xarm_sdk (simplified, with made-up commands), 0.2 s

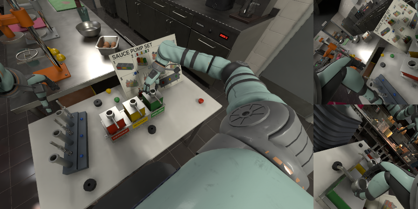R 444 -295 174, -3 0 -100, -6 100 0, 28, tips 13 14 105, 18 55 105, 4 54 105. L 476 64 335, 0 0 -100, -94 34 0, 81, tips 13 10 103, 18 -89 104, 3 -90 105. Base. Head -36 51. Camera 77 -46 657, 47 -37 -80, -59 -81 3
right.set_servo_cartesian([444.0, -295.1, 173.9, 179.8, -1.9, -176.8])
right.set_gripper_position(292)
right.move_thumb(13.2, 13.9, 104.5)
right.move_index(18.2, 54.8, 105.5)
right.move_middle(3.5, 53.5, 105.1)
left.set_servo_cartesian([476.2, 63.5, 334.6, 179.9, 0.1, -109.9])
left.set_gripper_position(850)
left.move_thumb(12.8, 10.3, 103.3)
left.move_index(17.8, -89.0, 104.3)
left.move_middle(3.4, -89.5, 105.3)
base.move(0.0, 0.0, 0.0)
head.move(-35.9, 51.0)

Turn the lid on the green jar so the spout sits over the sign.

right.set_servo_cartesian([444.1, -295.4, 173.5, 179.8, -2.0, -176.8])
right.set_gripper_position(136)
right.move_thumb(12.7, 19.4, 103.5)
right.move_index(17.7, 51.3, 104.5)
right.move_middle(3.5, 51.0, 104.1)
left.set_servo_cartesian([481.6, 65.7, 329.2, 179.9, 0.1, -110.7])
left.set_gripper_position(794)
left.move_thumb(12.8, 2.3, 104.3)
left.move_index(17.8, -81.0, 105.3)
left.move_middle(3.4, -81.0, 105.3)
base.move(0.1, -0.1, 0.0)
